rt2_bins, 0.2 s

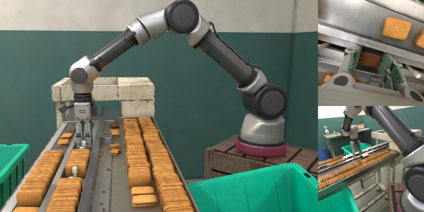R 686 -575 21, 0 0 -100, -71 -71 0, 57. Camera 1402 318 366, -78 -60 -19, -61 79 0

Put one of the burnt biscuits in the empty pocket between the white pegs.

0 128 128 128 128 128 128 92
